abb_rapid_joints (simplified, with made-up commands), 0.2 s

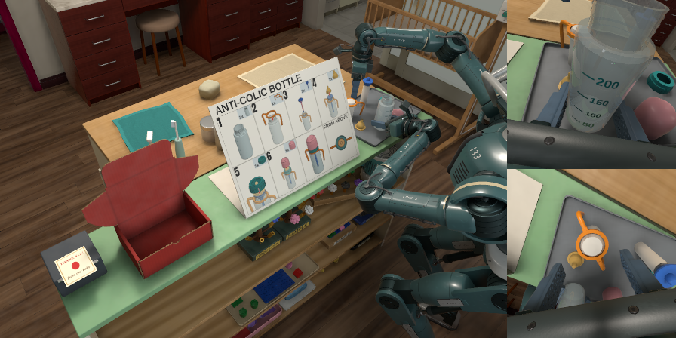R joints 121 24 -112 63 -62 96 -165, 558 -187 138, 0 0 -100, 33 -94 0, 73. L joints 66 -2 -77 113 5 -91 -112, 432 -161 59, 83 -41 -38, -44 -90 1, 52. Torso joints 246. Base. Camera 210 1079 928, 38 -62 -69, -85 -53 0
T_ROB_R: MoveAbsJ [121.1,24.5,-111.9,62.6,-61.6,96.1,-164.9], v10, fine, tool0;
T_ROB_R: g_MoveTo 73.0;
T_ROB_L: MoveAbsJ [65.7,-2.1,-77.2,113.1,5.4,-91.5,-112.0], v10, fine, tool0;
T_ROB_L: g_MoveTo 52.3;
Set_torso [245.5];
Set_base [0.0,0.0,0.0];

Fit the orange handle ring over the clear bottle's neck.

T_ROB_R: MoveAbsJ [119.9,24.9,-112.1,63.5,-62.3,94.6,-164.7], v80, fine, tool0;
T_ROB_L: MoveAbsJ [64.8,-2.2,-78.5,111.7,4.2,-89.9,-111.2], v80, fine, tool0;
T_ROB_L: g_MoveTo 42.5;
Set_base [0.1,0.2,0.0];
